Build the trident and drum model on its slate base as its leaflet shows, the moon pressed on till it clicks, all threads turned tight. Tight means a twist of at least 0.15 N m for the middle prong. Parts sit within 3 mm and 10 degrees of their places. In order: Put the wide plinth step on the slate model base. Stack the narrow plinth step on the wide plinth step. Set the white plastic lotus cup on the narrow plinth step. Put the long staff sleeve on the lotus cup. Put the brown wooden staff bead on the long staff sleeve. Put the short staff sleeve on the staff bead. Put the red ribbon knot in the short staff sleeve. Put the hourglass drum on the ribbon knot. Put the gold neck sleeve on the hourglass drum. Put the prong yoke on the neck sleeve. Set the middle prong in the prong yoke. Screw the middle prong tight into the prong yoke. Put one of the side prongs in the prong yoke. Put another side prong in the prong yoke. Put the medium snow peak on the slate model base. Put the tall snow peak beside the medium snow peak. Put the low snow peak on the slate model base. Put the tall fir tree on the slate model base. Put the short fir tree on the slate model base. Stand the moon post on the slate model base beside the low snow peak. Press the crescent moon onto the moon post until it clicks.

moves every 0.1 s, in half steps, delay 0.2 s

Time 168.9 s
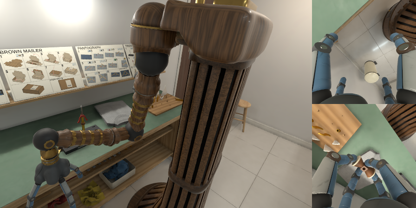C527 R483643580500600501429500429066t500458679i517500681m500543680r482500681e570528622 L407682382500600500558500582195t500610679i610500679m500390679r390500679e483642446

R431470420e404508490
R431470420500500502500e401506484
R431472420e400500480
R434474419e405502476
R433472421e406502470
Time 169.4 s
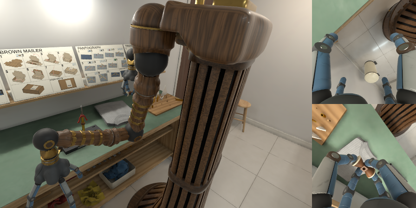C527 R464635559500600500430500429066t500458679i517500681m500543680r482500681e544529620 L407682382500600500558500582195t500610679i610500679m500390679r390500679e482643446

R431472422e407502466
R431470420e409500463
R433472421e409500455
R433474421e415500454
R431474422500498502500e416500448
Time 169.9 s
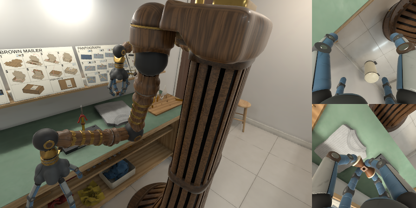C527 R445628537500600500430500429066t500458679i517500681m500543680r482500681e517529610 L407682381500600500558500582195t500610679i610500679m500390679r390500679e482642446

R431474420e419500444
R433476421e420504438
R433476423e425500435
R433480423e431500434
R433480421e433504431
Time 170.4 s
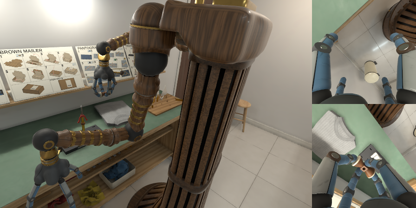C527 R426621515500600500430500428066t500458679i517500681m500543680r482500681e494528595 L407682381500600500558500582195t500610679i610500679m500390679r390500679e482643446

R433482423499500504500e436506427
R436488427e440506426
R447494435e451512434
R455498447e462508442
R468502462 Le499506496
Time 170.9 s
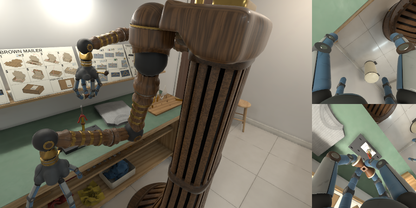C527 R407617494500600500430500428066t500458679i517500681m500543680r482500681e475529575 L407682381500600500558500582195t500610679i610500679m500390679r390500679e483642446

R480502476
R490502488
R499502496
hold
hold
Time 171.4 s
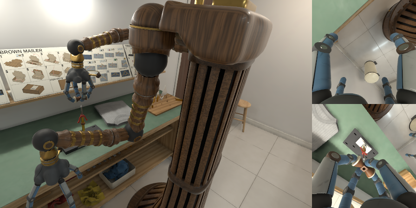C527 R400618486499600500430499428066t500458679i517500681m500543680r482500681e469530564 L407683381500600500558500582195t500610679i610500679m500390679r390500679e483643446

hold
hold
hold
R506498503
hold
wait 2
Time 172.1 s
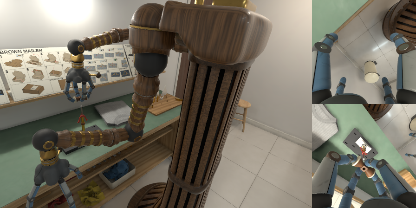C527 R400618486498600500430499428066t500458679i517500681m500543680r482500681e469530564 L407683381500600500558500582195t500610679i610500679m500390679r390500679e483643446

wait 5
R504506501
R504516501
R504528501
R504534501
R504534501
R504530499
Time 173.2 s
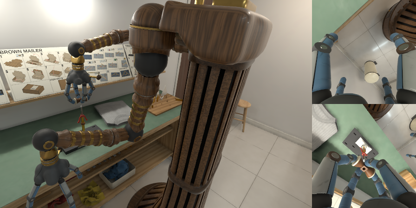C527 R400622486498600500430499428066t500458679i517500681m500543680r482500681e468532564 L407682381500600500558500582195t500610679i610500679m500390679r390500679e483643446

R504528499
R504530501
R502542500500500502500e499520496
R504554501e496526491 Le498500498
R504552501500508502500
